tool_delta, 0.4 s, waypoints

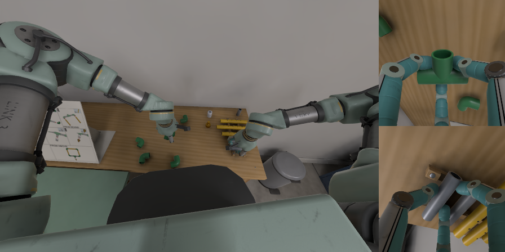R 239 567 291, 1 99 13, 6 -13 99, 32, tips 0 -13 150, 22 18 147, -23 18 147. L -100 529 358, -3 96 27, 31 27 -91, 29, tips 0 22 145, 18 -10 146, -22 -13 146. Base. Head -7 53. Camera 598, 0 80 60, 100 0 0

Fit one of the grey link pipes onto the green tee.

R500505500499500500485t500521490i500493499m500493499 L498500500501500511485t500470481i461518468m543523464 B500500500 E500500
